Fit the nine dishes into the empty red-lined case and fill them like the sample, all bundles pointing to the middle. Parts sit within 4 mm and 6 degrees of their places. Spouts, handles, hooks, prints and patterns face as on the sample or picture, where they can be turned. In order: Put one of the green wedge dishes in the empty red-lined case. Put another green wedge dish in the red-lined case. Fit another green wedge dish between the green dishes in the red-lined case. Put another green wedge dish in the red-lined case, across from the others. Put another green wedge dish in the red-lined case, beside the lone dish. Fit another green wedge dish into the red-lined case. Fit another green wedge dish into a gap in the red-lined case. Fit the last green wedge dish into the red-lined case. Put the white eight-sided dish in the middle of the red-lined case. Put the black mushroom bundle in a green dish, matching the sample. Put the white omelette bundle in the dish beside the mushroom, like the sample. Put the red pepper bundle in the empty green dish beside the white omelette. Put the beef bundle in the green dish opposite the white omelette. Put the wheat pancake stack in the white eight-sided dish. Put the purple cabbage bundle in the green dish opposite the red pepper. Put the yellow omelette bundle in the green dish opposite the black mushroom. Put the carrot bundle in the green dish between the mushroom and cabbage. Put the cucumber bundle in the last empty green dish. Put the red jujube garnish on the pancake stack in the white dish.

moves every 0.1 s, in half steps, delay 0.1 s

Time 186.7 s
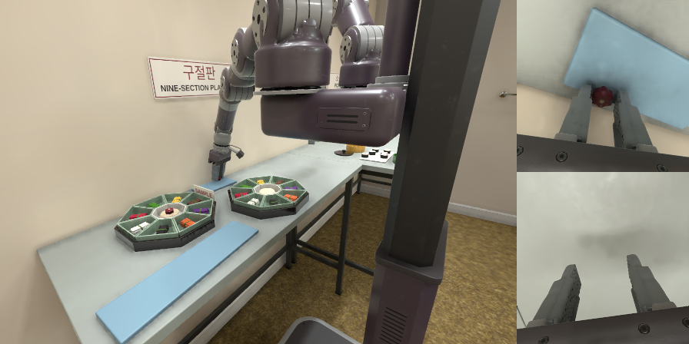C520 R558558512500600500447500415055e560432497 L449591491479597511454500411025e483495432

L501498496500500500497
hold
hold
L499494496
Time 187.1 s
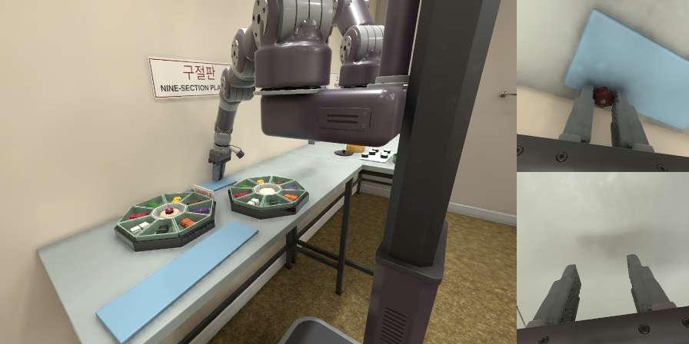C520 R558558512500600500447500415055e560432497 L449591491479597510454500411024e483495432

L499482496
L503468495502498500496
L514458487499496496509
L529454472494494491500
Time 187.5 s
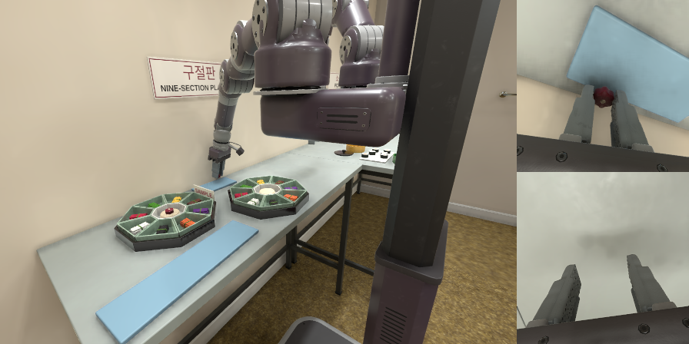C520 R558558512500600500447500415055e560432497 L450585490480597511456500410023e483486433

L556456450489488476500
L580462429485484462500
L592470419488480470496
L595478414493478487509
